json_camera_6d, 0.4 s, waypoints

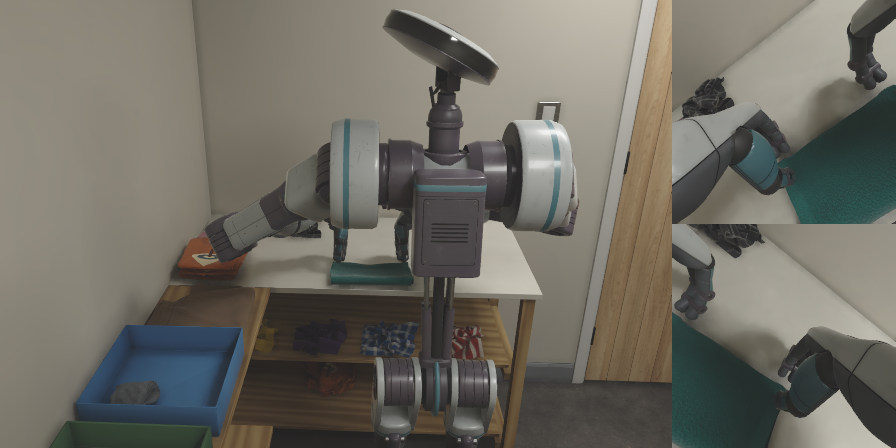R 229 109 2135, 0 100 10, -2 -10 100, 27, tips 21 34 153, 30 82 155, 6 82 155. L 12 111 2139, -2 100 8, -11 8 -99, 29, tips 21 -33 153, 30 -82 155, 6 -83 154. Base. Camera 1815, 0 -91 -41
{"right": {"position": [0.229, 0.109, 2.135], "rotation": [-1.000, -0.002, -0.021, -0.021, -0.098, 0.995], "gripper": 0.027, "thumb": [0.021, 0.034, 0.153], "index": [0.030, 0.082, 0.155], "middle": [0.006, 0.082, 0.155]}, "left": {"position": [0.012, 0.111, 2.139], "rotation": [0.994, 0.025, -0.109, -0.111, 0.081, -0.990], "gripper": 0.029, "thumb": [0.021, -0.033, 0.153], "index": [0.030, -0.082, 0.155], "middle": [0.006, -0.083, 0.154]}, "base": [0.000, 0.000, 0.000]}

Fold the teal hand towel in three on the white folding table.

{"right": {"position": [0.228, 0.112, 2.131], "rotation": [-1.000, 0.001, -0.021, -0.021, -0.195, 0.981], "gripper": 0.028, "thumb": [0.021, 0.034, 0.154], "index": [0.030, 0.082, 0.155], "middle": [0.006, 0.082, 0.155]}, "left": {"position": [0.012, 0.115, 2.135], "rotation": [0.994, 0.032, -0.107, -0.111, 0.179, -0.978], "gripper": 0.029, "thumb": [0.021, -0.033, 0.153], "index": [0.030, -0.082, 0.155], "middle": [0.006, -0.083, 0.155]}, "base": [0.000, 0.000, 0.000]}
